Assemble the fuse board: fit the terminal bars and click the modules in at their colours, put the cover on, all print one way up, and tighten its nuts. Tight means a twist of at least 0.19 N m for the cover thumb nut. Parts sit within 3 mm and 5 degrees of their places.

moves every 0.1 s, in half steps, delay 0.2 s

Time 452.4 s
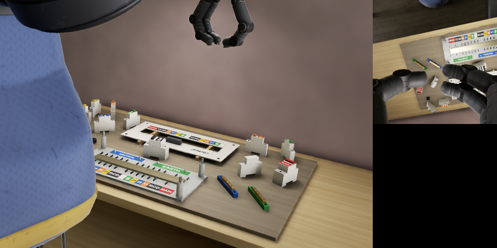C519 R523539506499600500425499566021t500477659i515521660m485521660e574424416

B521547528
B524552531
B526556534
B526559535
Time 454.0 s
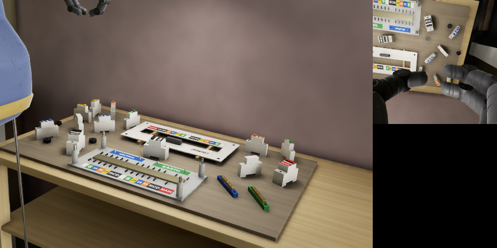C519 R423539607500600499407500537021t500477659i515521660m485521660e502424538

hold
hold
hold
hold
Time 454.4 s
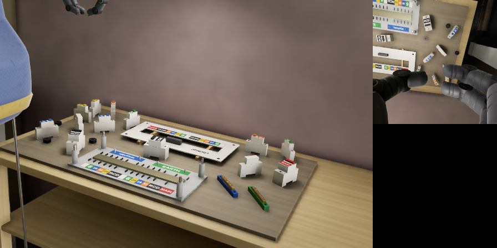C519 R422539608500600500407500536021t500477659i515521660m485521660e501424539

hold
hold
hold
R506498492500498500500
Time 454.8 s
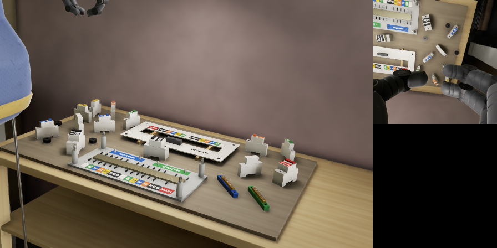C519 R421539609500600499407500536021t500477659i515521660m485521660e501424540

R516498487500496500500
R535498473500494500500
R556500460500490500500
R573502448500488500500e564500447
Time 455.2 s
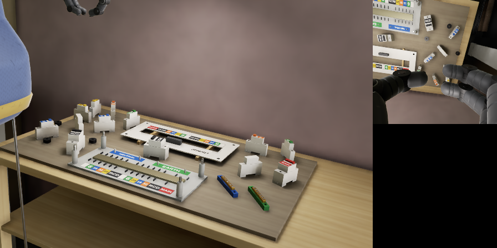C519 R423539607500600500406500535021t500477659i515521660m485521660e503424538

R584504438500486500500e569498436
R587506438500484500500e574506432
R589512439498484499500e573514433
R588514441499484497500e570514431
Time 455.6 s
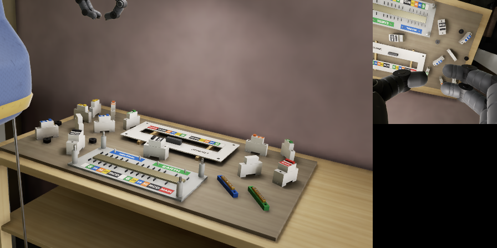C519 R439540596499600500404499527021t500477659i515521660m485521660e518423526

R585516441499484497500e568516427
R586518440498486499500e569522421
R587522438498486499500e565526421
R586526440498484499500e562528421
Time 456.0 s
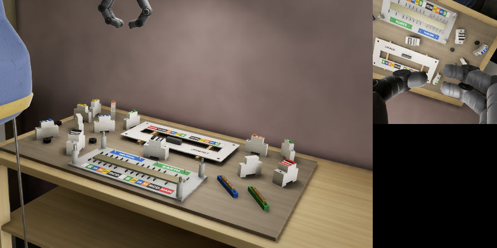C519 R460544583500600501401500514021t500477659i515521660m485521660e534426509

R585530441499486497500e559532422
R585534441499486497500e556536420
R582536442498486499500e553542420
R581540443498486499500e551544421
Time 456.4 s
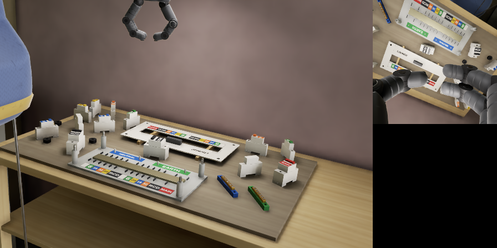C519 R480550570499600500400499503021t500477659i515521660m485521660e547432491

R581542443501486498500e546546417
R578546444501486498500e542550420
R575552445499486497500e538554425
R573556448499486497500e533556428
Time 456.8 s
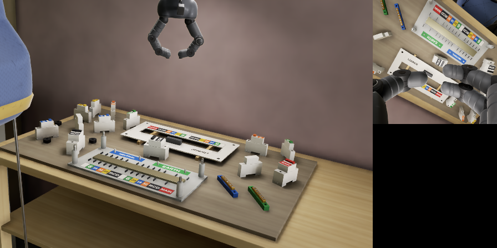C519 R499560557499600500400499492021t500477659i515521660m485521660e558441472

R572562450499488497500e531558429
R571566451499488497500e527556431
R567568453500488500500e522556435
R562574455500490500500e518556440
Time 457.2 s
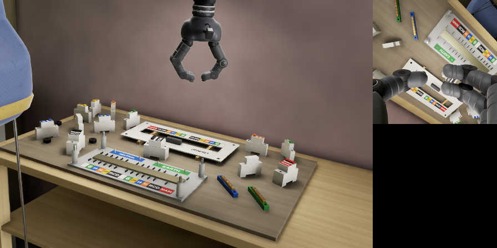C519 R516573546500600500402500481021t500477659i515521660m485521660e566453456

R557580458501490498500
R552584462501490496500
R547590466499492497500e510548471
R538594472501494498500e507542483
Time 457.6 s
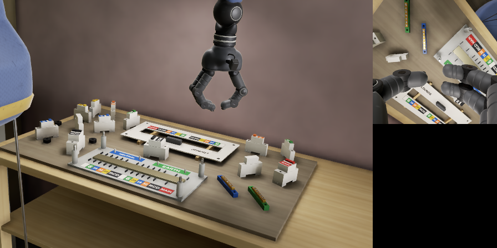C519 R531590536499600500404499473021t500477659i515521660m485521660e570465443

R529600478501494498500e507542493
R518602483e506540509
R509602489e504536522
R502590497e503532528
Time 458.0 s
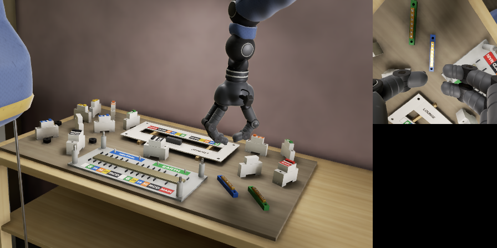C519 R540612530500600499406499467021t500477659i515521660m485521660e571474441

R497576501e502530530
R494550501503500499500e501530517
R496528499e502524501
R497510498e502518494
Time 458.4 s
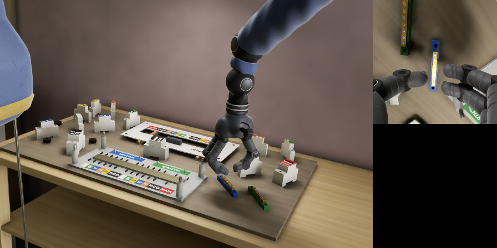C519 R542631529500600499406500467021t500477659i515521660m485521660e572481448

hold
hold
hold
R497498501
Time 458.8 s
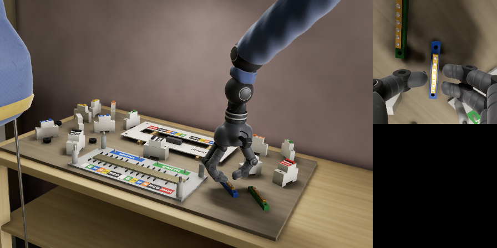C519 R542637529500600500406500467021t500477659i515521660m485521660e572484448

hold
hold
R497496501
hold
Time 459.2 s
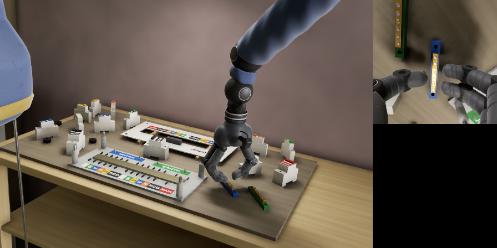C519 R542637529500600500406500467021t500477659i515521660m485521660e572484448

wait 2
R497506501
R499514502499500502500e501522503
R499518502e501530503
R498520499e501526498
R497518498e501522498
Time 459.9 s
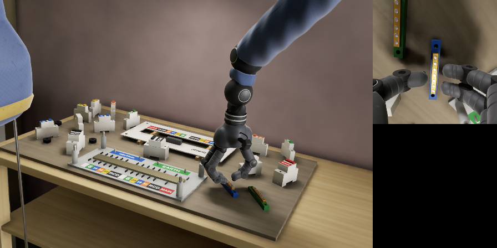C519 R542639529500600500406500467021t500477659i515521660m485521660e572486449

R497514498e501522498
R497506501
hold
hold
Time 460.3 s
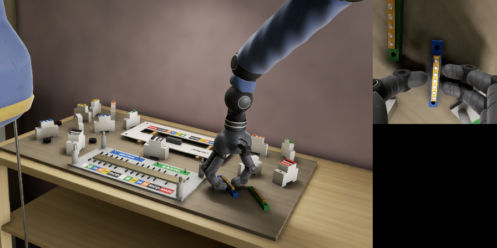C519 R542644530499600500406499467021t500477659i515521660m485521660e572491449

hold
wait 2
R497494498
hold
R498496499
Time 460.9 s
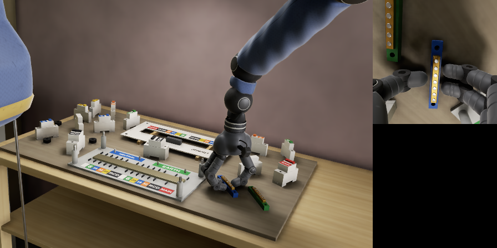C519 R542644530499600500406499467021t500477659i515521660m485521660e572491449

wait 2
Rt500506500i500496500m500496500
Rt500507500i500495500m500495500
Ri500495500m500495500
Rt500499500i500495500m500495500
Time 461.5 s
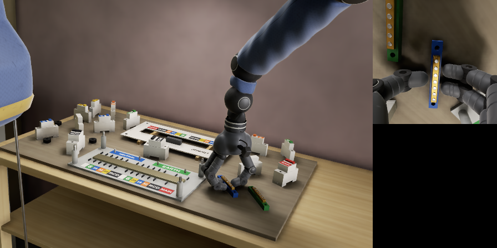C519 R542644530499600500406499467019t500478659i515520660m485520660e572491449

Rt500502497i500497498m500497498
Rt500507495i500495497m500494497
Rt500512493i500493495m500493495
hold
Rt500511495i500492496m500492496
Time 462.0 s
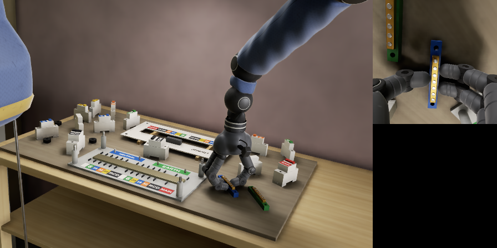C519 R542644529499600500406499467011t500482658i515516660m485515660e572491449

hold
hold
R497494498m500491496
R498490499e502510487
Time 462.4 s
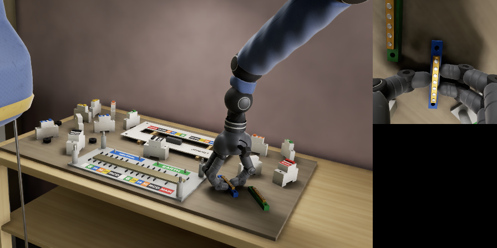C519 R542644529499600500406499467009t500484658i515516659m485516659e572491449

R498482499e502512482
R497472498e503510478
R494450501
R488432504500496500500e503502471
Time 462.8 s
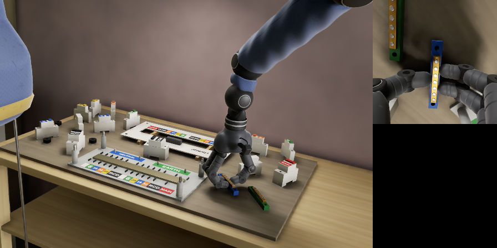C519 R542642529499600500406499467009t500484658i515516659m485516659e572492446

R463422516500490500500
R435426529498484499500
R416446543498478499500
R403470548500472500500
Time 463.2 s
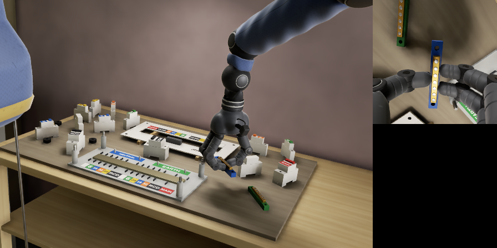C519 R537627532499600501408499462009t500484658i515516659m485516659e573492441

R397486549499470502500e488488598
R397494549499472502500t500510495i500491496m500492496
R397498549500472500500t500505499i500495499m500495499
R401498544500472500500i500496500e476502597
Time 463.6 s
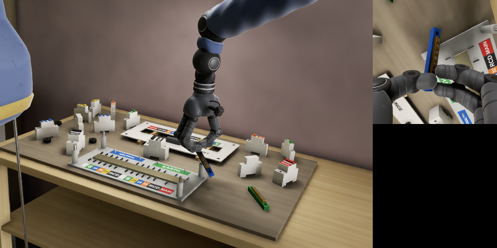C519 R516621543499600500417499444000t500493653i515509656m485508656e571488459

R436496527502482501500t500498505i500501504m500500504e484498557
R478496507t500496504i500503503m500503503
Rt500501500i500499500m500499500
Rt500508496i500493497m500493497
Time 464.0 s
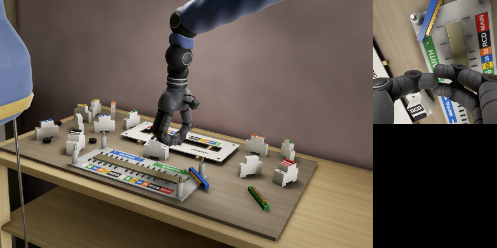C519 R500622550500600500427500431000t500493656i515508658m485507659e566488480

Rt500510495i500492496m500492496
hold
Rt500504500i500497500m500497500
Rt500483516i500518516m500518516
